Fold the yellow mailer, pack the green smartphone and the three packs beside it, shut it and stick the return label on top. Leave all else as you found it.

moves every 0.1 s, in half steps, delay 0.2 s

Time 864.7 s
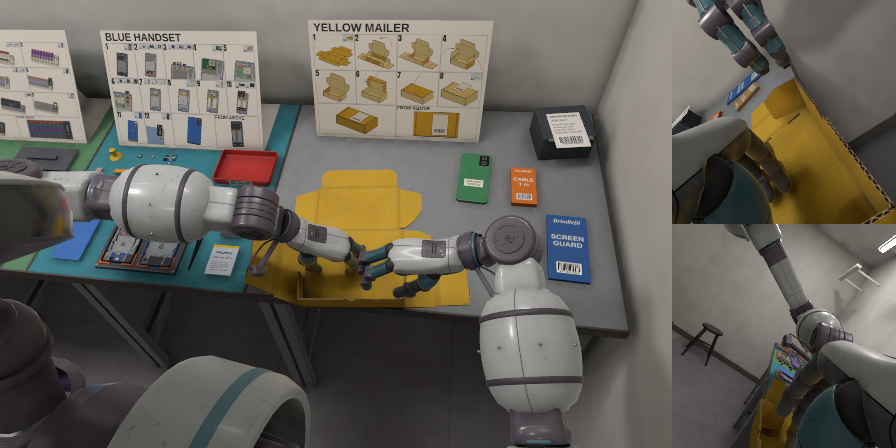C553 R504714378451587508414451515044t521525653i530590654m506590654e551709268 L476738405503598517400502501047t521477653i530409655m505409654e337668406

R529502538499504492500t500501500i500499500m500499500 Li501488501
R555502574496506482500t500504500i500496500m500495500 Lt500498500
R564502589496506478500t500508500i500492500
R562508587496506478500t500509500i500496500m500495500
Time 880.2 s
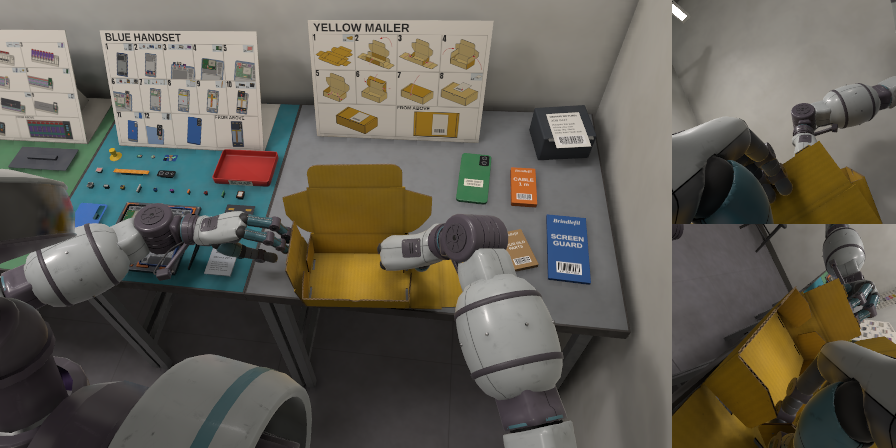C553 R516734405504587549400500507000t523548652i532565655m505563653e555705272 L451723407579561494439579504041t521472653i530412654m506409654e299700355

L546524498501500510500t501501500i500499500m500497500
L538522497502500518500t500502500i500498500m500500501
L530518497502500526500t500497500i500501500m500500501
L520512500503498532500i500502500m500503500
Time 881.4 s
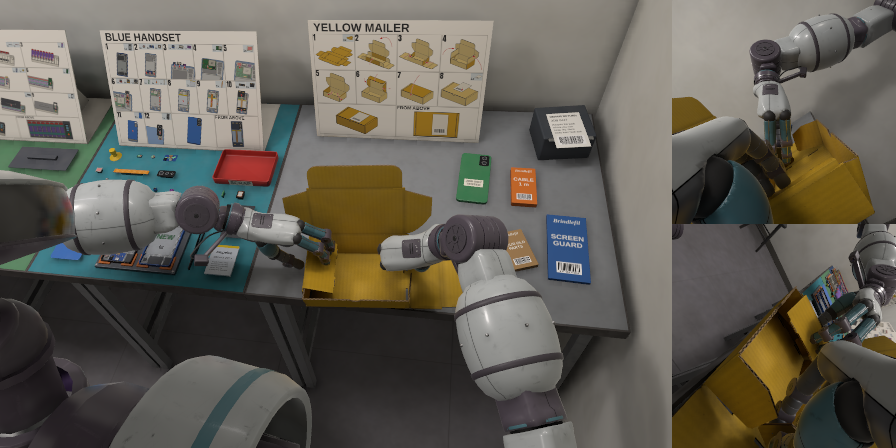C553 R516734404504587549400500507000t523548652i532565655m505563653e555705272 L464731405543590498410543506048t522471652i530404654m506402654e309673390

hold
Rt503521492i497485493m501495497
Rt501504499i499497499m500499500
Rt500499500i501500500m500501500
Ri501501500
Rt501500500m500501500
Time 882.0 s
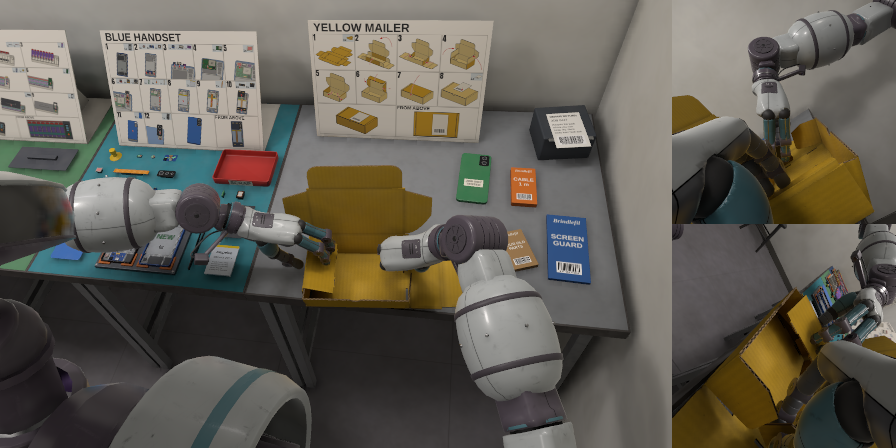C553 R515734404504587549400500507000t523546653i532566655m505564654e555705272 L464731405543590498410543506048t522471652i530404654m506402654e309673390

Rt501500500i500501500m500501500
R500502502t501497500i500504500m500504500
Rt500492500i500511500m500511500
Rt499488500i498512500m500514501
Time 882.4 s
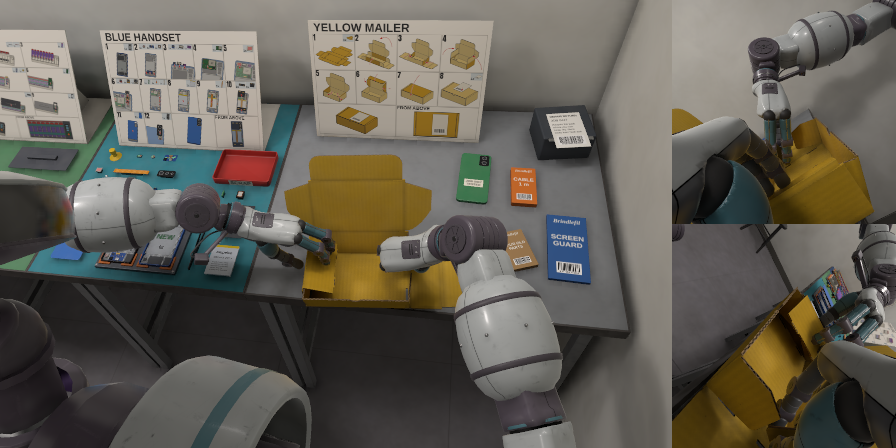C553 R515735404504587549400500507003t523544653i533568655m505566654e555705272 L464731406543590498410543506048t522471652i530404654m506402654e309673390

Rt499488500i498512500m501514501
Rt499492500m501510500
Rt499497500i499504500
Rt499501500m500502500
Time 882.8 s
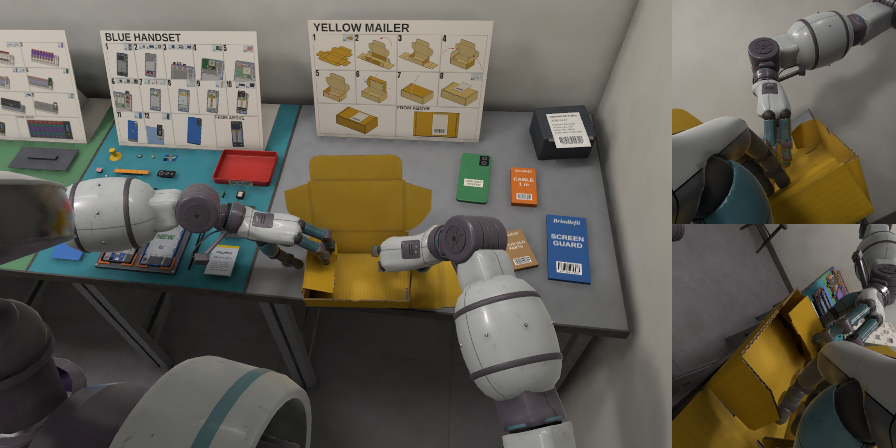C553 R515735404504587549400500507031t522531653i531582655m506582654e555705272 L464731406543590498410543506048t522471652i530404654m506402654e309673390

hold
hold
hold
R500498502494502503500
R500486500482506504500
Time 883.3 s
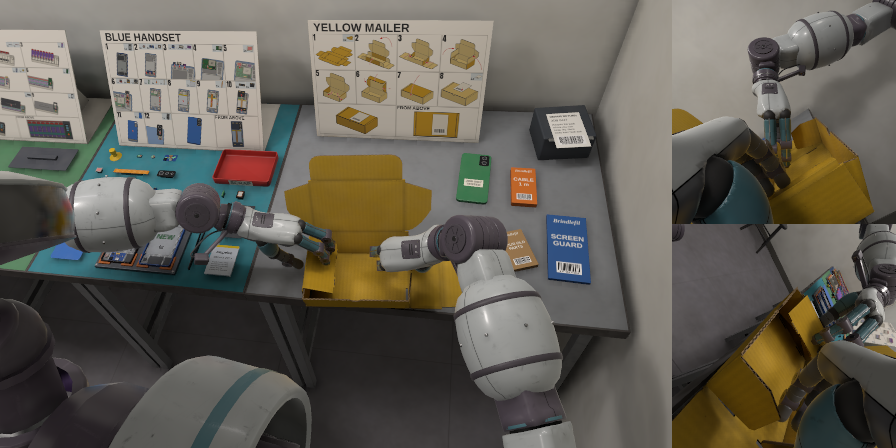C553 R515735404504587549400500507032t521532653i530584655m506584654e555705272 L464731406543590498410543506048t522471652i530404654m506402654e309673390

R502474500470508503500
R504470500466512503500
R504470500466514505500
R504468498468518507500
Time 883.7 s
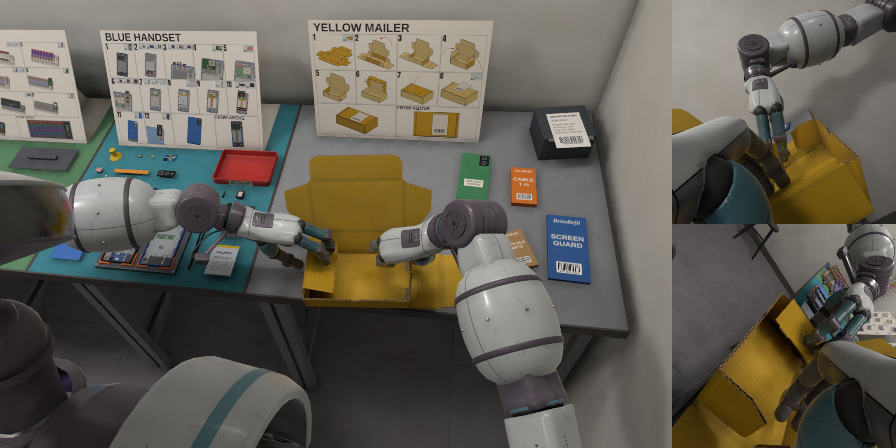C553 R516730403504595532401500513032t521532653i530584655m506584654e557702280 L464731406543590498410543506048t522471652i530404654m506402654e309673390

R508464497470522507500
R510464495472524506500
R512466495475524508500
R516474495475524510500
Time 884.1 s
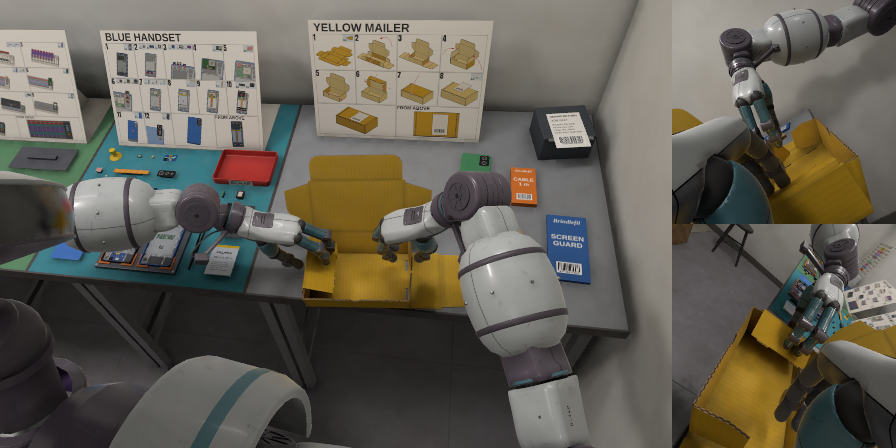C553 R517722401502599510404499529032t521532653i530584655m506584654e559699287 L464731406543590498410543506048t522471652i530404654m506402654e309673390

R520484494477524512500
R522494494477524514500
R524500496477524514500
R526504496477524516500
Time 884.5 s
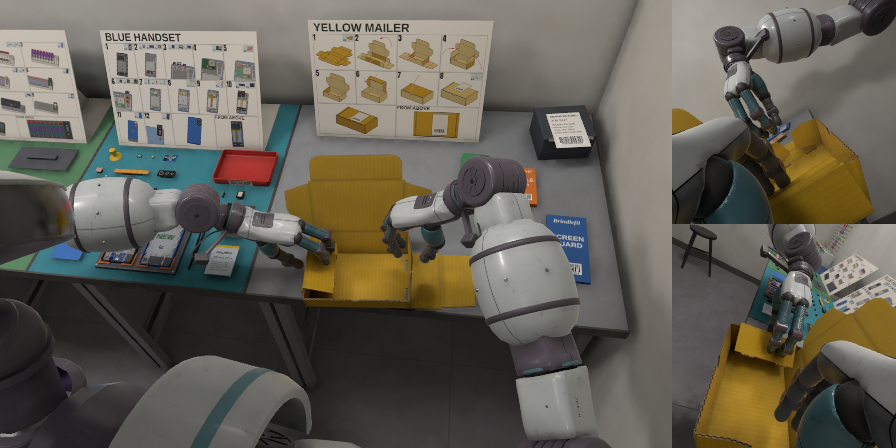C553 R520718398493599492411497546032t521532653i530584655m506584654e560697289 L464731406543590498410543506048t522471652i530404654m506402654e309673390

R528504494477524516500
R525506492479524516500
R523506492479524516500
R525506492477526516500
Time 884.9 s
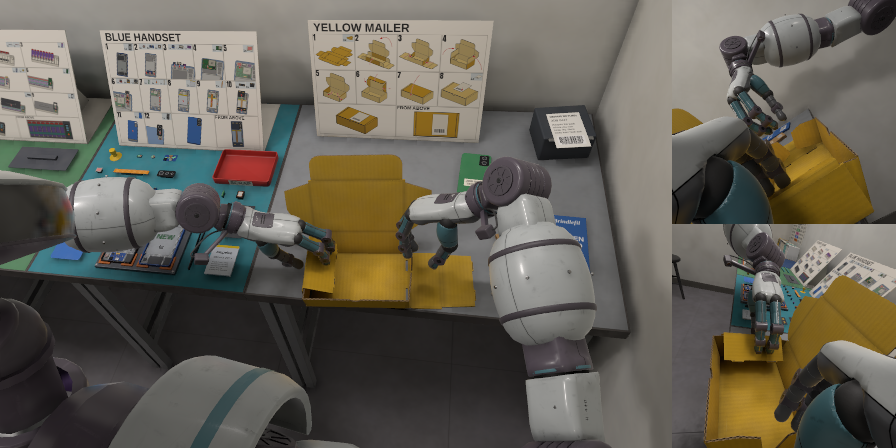C553 R525718396478595479422496562032t521532653i530584655m506584654e561697287 L464731406543590498410543506048t522471652i530404654m506402654e309673390

R526504494477524516500
R524508496479524516500e495508488
R520510496483524517500
R514514499486524521500
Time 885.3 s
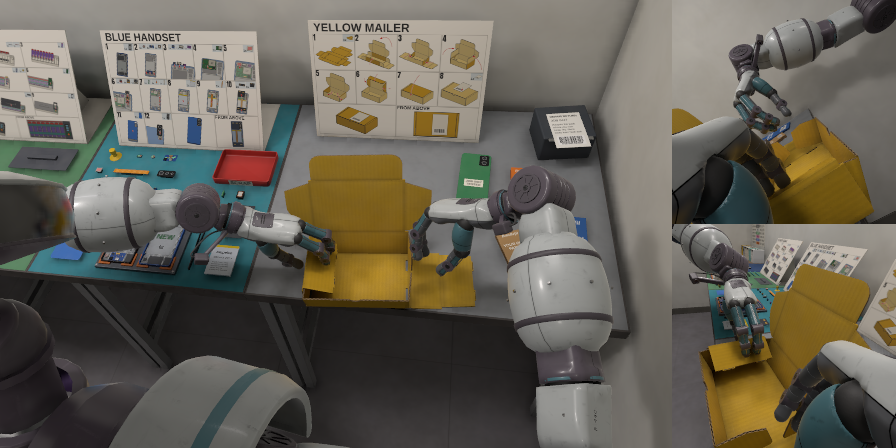C553 R529719394462587470435498576032t521532653i530584655m506584654e561698284 L464731406543590498410543506048t522471652i530404654m506402654e309673390

R512514503490526521500
R508518503492526523500
R506518505492526523500
R504520506492526525500
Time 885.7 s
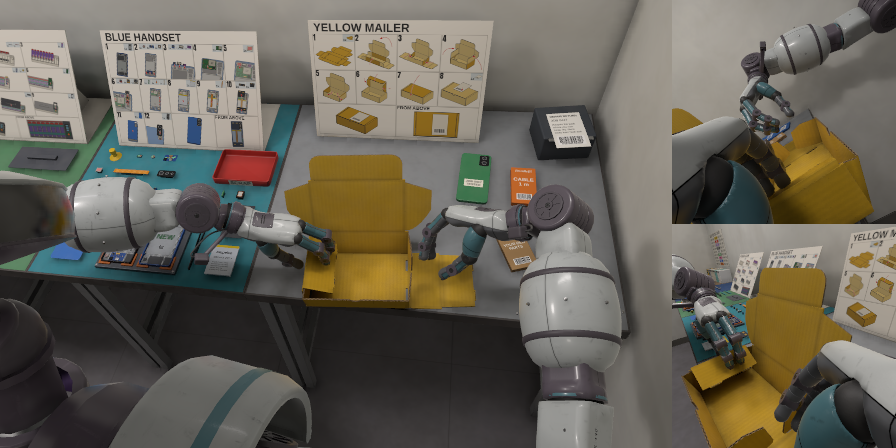C553 R531721394442577472452496587032t521532653i530584655m506584654e558702279 L464731406543590498410543506048t522471652i530404654m506402654e309673390

R504520506492526525500
R506520503492526523500
R506518503492528523500
R504520504492528525500
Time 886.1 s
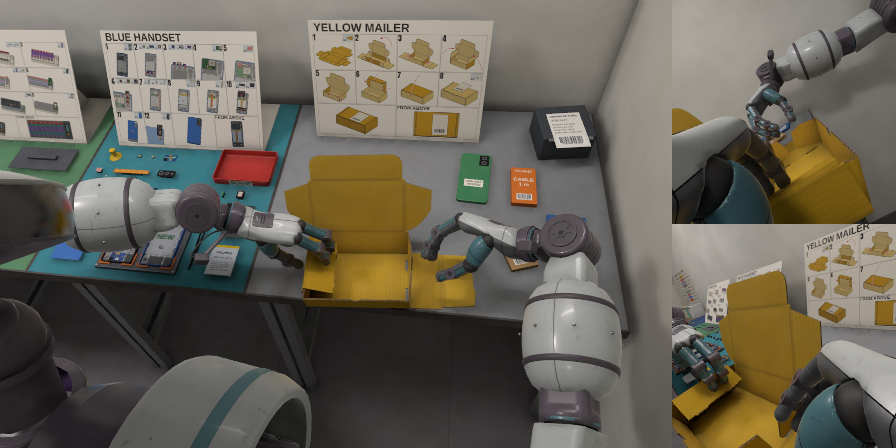C553 R532724395425563481471494595032t521532653i530584655m506584654e553707274 L464731406542590498410543506048t522471652i530404654m506402654e309673390

R504518504494526525500
R504518504494526523500
R502520504492526525500
R502520504492526525500
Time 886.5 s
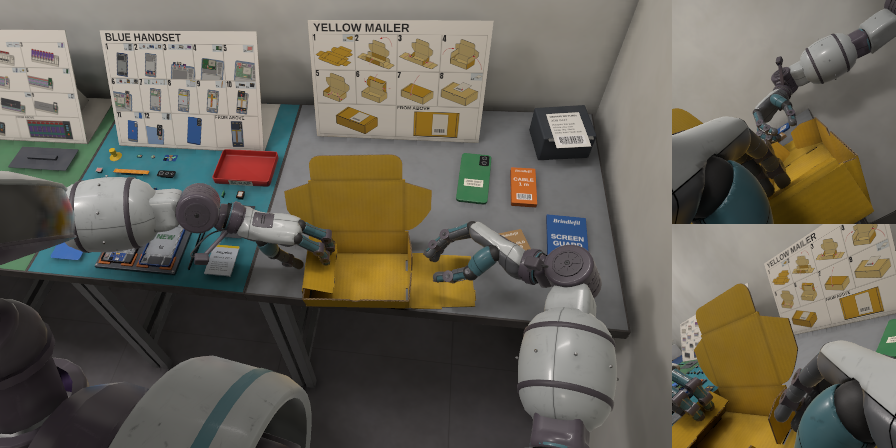C553 R532727396412547495492496600032t521532653i530584655m506584654e547713267 L464731406542590498410543506048t522471652i530404654m506402654e309673390

R502518504494522521500
R500510502497512510500
hold
hold
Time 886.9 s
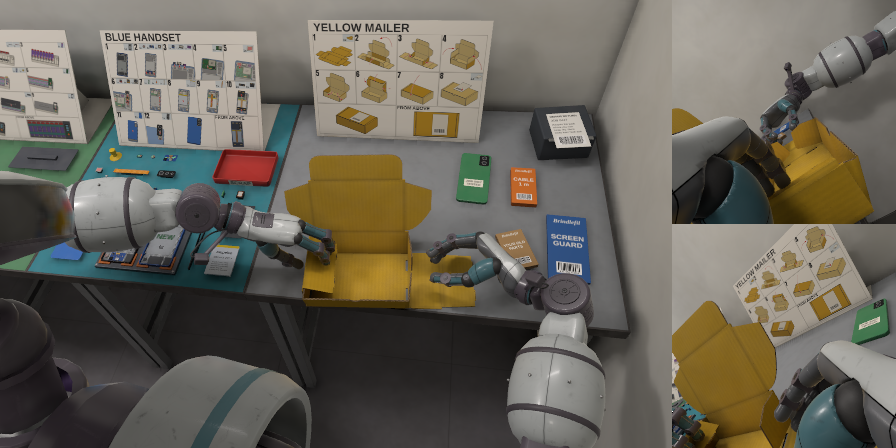C553 R532729397406534507507500600032t521532653i530584655m506584654e541717262 L464731406542591498410543506048t522471652i530404654m506402654e309673390

hold
Rt500495501i500507500m500502500
Rt500475502i500528498m500518500
Rt499450496i500549492m500546495
Rt500438482i500562478m500561484
Rt498451478i499544481m500552480
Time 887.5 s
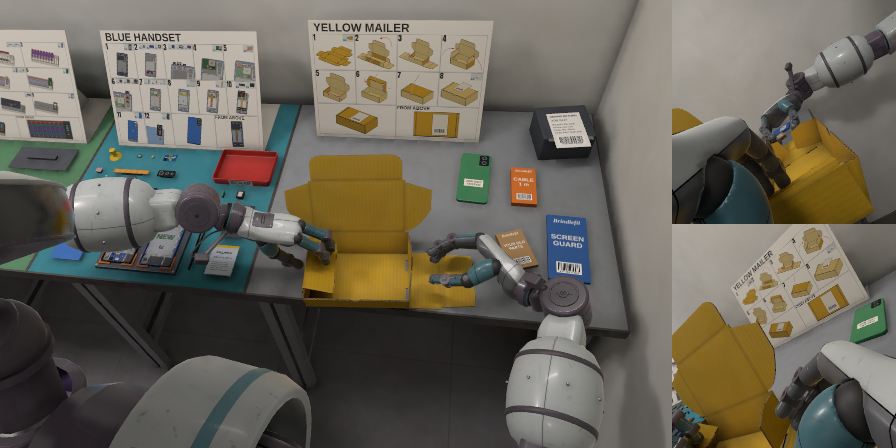C553 R532729397406534507507500600061t521517655i530602654m505595655e541717262 L464731406542591498410543506048t522471652i530404654m506402654e309673390

Rt497472481i500523486
Rt501489491i500510493m500515490
Rt502496495
hold
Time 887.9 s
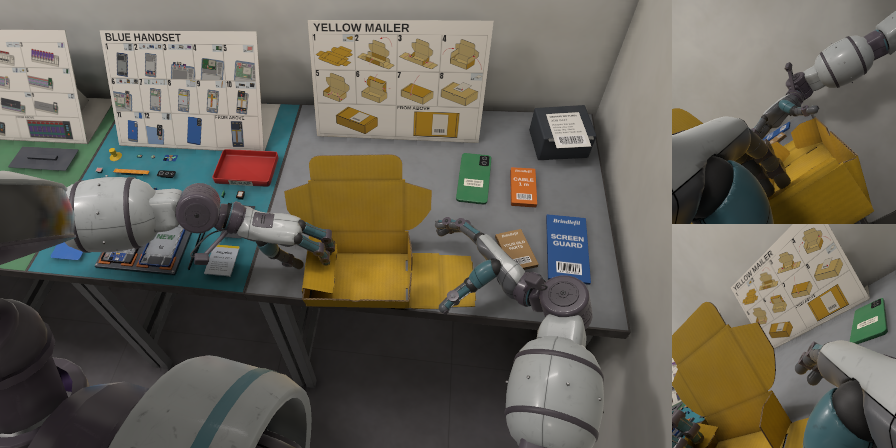C553 R532729397406534507507500600119t519458633i530656634m505655635e541717262 L464731406542591498410543506048t522471652i530404654m506402654e309673390

Rt501499498i500501499
hold
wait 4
R474514502
R446524505
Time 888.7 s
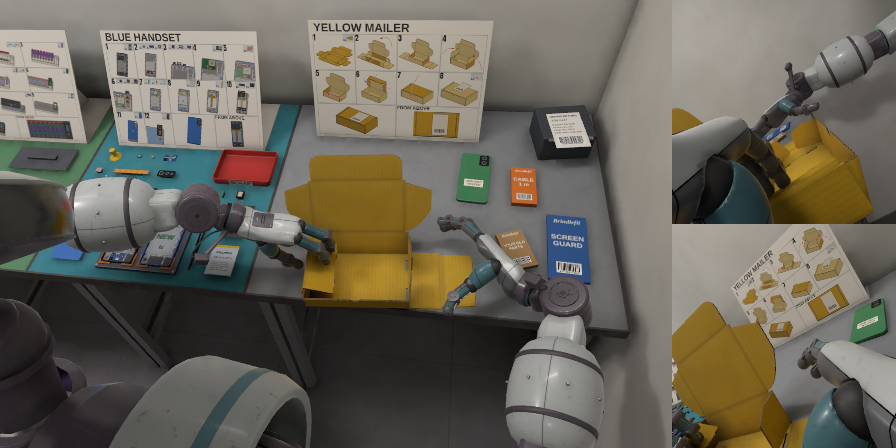C553 R532729397406534507507500600119t521456630i530660631m505660632e541717262 L464731406542591498410543506048t522471652i530404654m506402654e309673390

R436526505
R444522505
R452518504
R458514504
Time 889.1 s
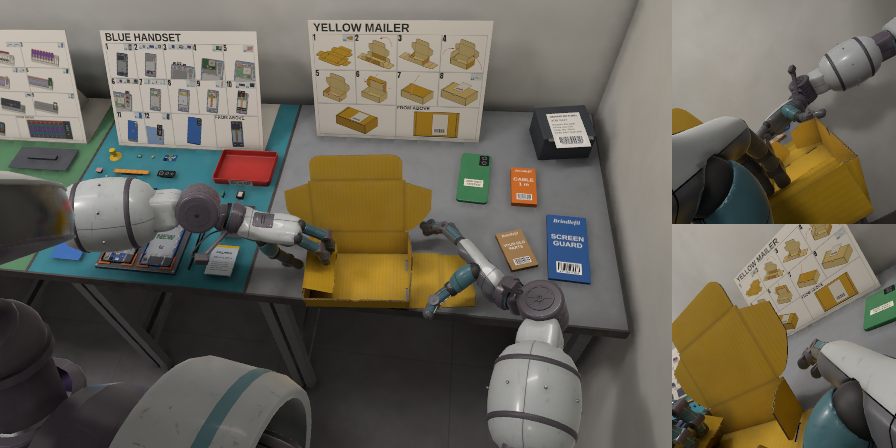C553 R520734398406534507507500600119t521456630i530660631m505661631e535721260 L464731406542591498410543506048t522471652i530404654m506402654e309673390

R462510505
R468508505t500502501i500498502m500498502
R482504502t500506505i500494505m500494505
Rt500509509i500491508m500491508
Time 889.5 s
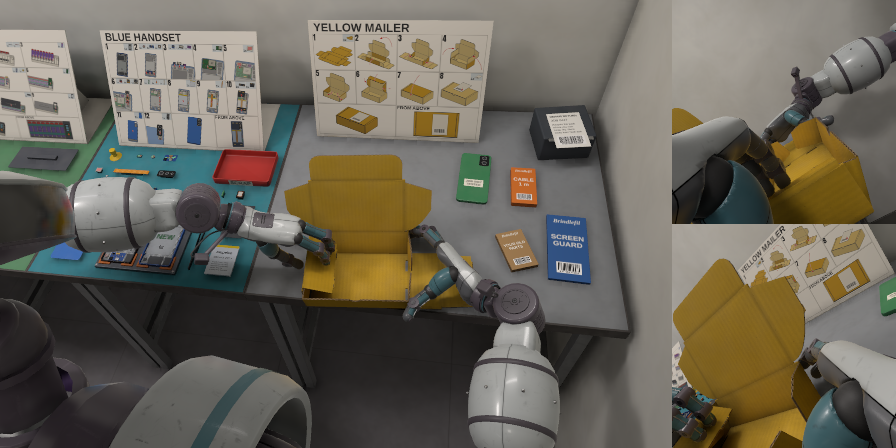C553 R512736398406534507507500600119t521455630i530659631m505660632e532723259 L464731406542591498410542506047t522471652i530405654m506402654e309673390

R500500498t501512510i500490509m500490509
R502500498t501511509i500489509m500489509 L500512498t500506501i500502500m500504500
R502500498t501512508i500501499m500489509 L504508498500502498500t500507501m500505500
R502500498t501504505m500489508 L508506497499502492500t500506501
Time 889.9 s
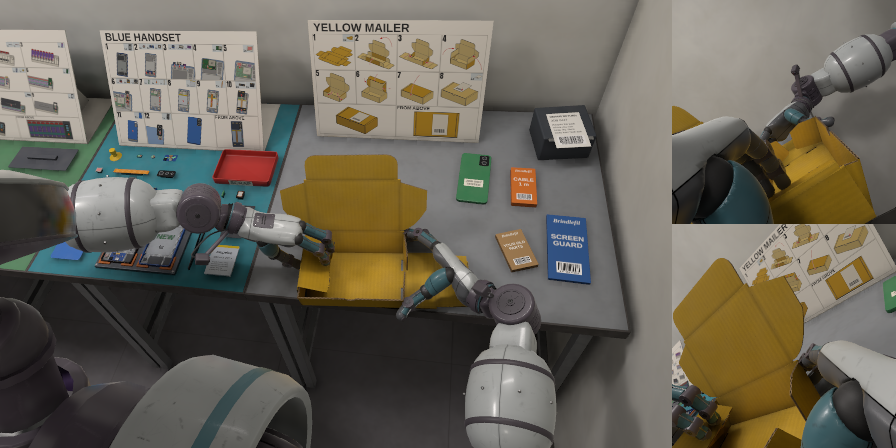C553 R512736398406534507507500600119t521464638i530651639m505648642e532723259 L464732406542591498409542506048t521473653i530406654m506403654e309673390

R504498500t501496496m500489507 L510504499497500488500t500503500m500504500
R506498499t501495495i500499500m500495503 L510500499497500488500t500501500i500502500
R506500499t501508503i500491505m501498499 L506502499499500492500t500495500m500501500
R506500499t501524512i499484508m501498498 Lt501490499i500503500
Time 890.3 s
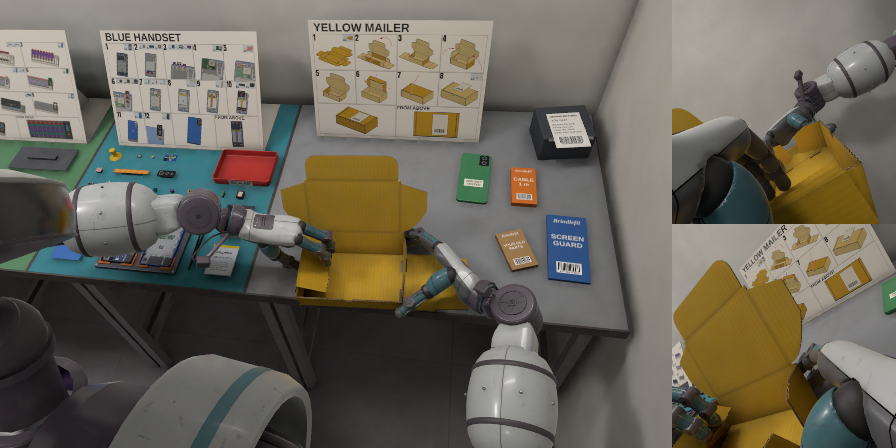C553 R512736397406534507507500600119t521463637i530653637m505637651e532723258 L466732405548587496413548506053t521481653i530407654m506407654e309677387

R504498500t501532514i499480508m501493499 Li500502500
R504500500m500491501
R502500500t500522507i500486506m500488503
R502500500t500520505m500487504 Lm500501500
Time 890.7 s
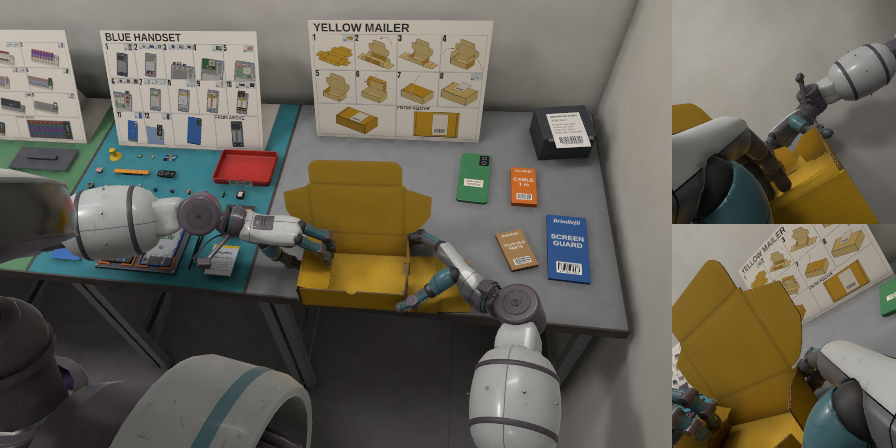C553 R514735397406534507507500600119t521481648i529637645m506635649e533722258 L466732406549587497413550506050t520478653i530409654m506407655e309678387

R502500500t500520504i500491505m500485504 Lt502495500
R502502500t500523503i500488505m500482504 Lt502497500i500501500
R502502500t499525503i500486505m500480504 Lt501498500i499500500
Rt499526504i500485505m500479504 Lt501499500
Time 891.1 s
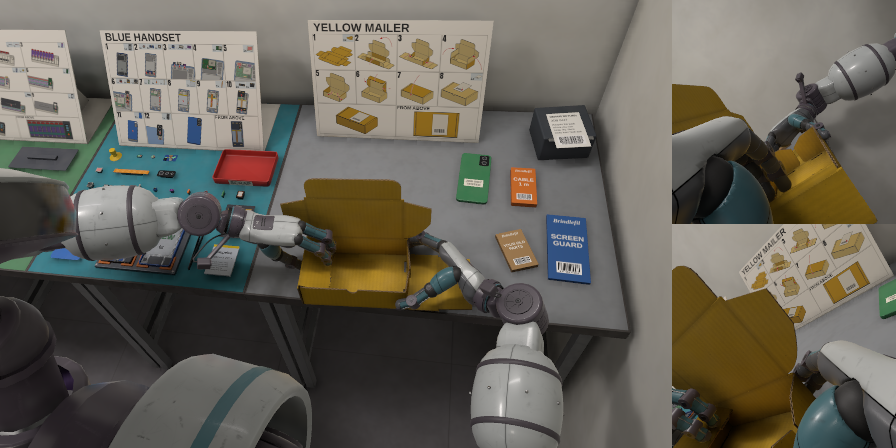C553 R515735397406534507507499600119t522485649i529634648m506634652e533722259 L466732406550587497413550506049t521477653i530408654m506407655e309678387

Li500499500m500499500
hold
Lt500499500
hold
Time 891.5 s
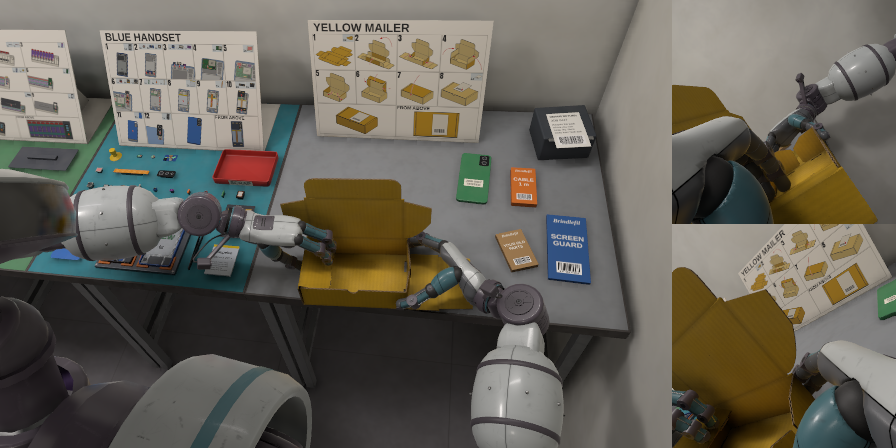C553 R515735397406534508508499600119t521485650i530634649m506633653e533722258 L466732405550587497413550506050t522477653i530407655m506407655e309678387

hold
L502506502501502514500t500495499i500504499m500502499e515466531
L502510504502504528500
L503512506503504532500t500495500i500504500m500503500
Rt499526503i500486504m500478502 L500514504501502532500
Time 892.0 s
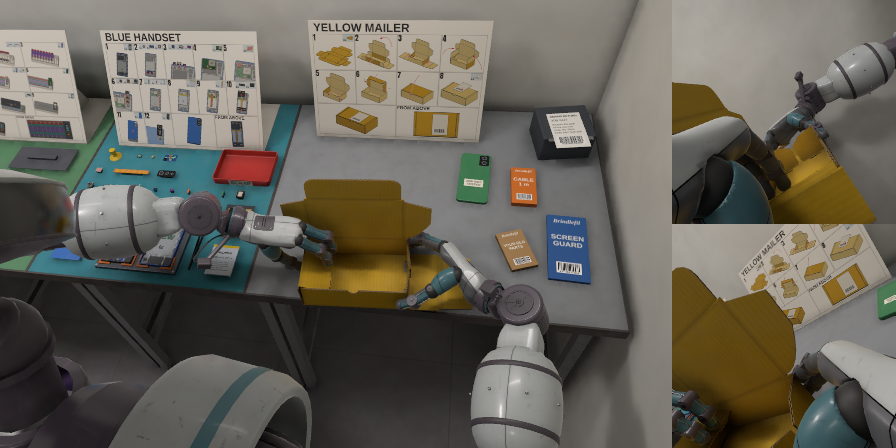C553 R515735397406534508508499600119t521485650i530634649m506633653e533722258 L466732405544590497410544508048t522476653i530408654m506407654e312672392

L498510504503500530500t500497500i500503500m500502500
L496508502502500526500t500496500i500503500m500502500
L496506502502500522500i500503500m500503500e528480524
L496508502502500522500t500497500i500503500
